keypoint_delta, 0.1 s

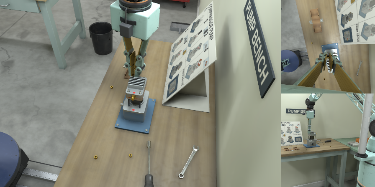R -8 537 605, 0 100 0, 87 0 -49, 9. Base. Camera 725, 2 74 68, 100 -2 0

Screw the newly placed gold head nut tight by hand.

R500501499496500504503500496 B500500500
